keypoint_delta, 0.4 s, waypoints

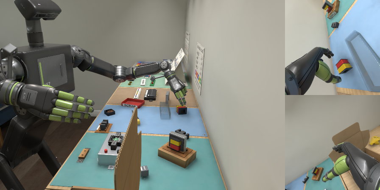R -173 215 567, 70 41 58, 67 -11 -74, 96, tips 15 -12 123, 21 106 124, 4 106 125, -13 107 122, -28 104 102. L 224 466 1245, 42 90 9, -19 -1 98, 79, tips 15 0 124, 24 -94 125, 7 -94 125, -10 -40 66, -22 -39 60. Base. Camera 551, 0 33 94, 100 0 0

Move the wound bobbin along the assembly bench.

L505526502500501489498499510t500495500i500505500m500505500r500500500l500500500 B500500500
